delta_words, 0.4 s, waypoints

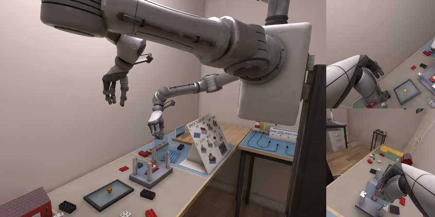R -4 386 1046, 27 95 -13, -51 3 -86, 0, tips 18 46 134, 24 60 134, 6 59 133, -11 41 63. L -174 138 759, 0 100 0, 78 0 -63, 47, tips 13 -19 134, 26 -82 136, 7 -83 136, -11 -43 71. Base. Camera 1387, 0 21 98, 100 -2 0

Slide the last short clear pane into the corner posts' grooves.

R right 2 down 2 away 3 tipnear 2 tipleft 1t504517493i499491497m499492496r500501501 L left 1 down 1 near 1 tipaway 0t500500500m500499500r500500500 B500500500
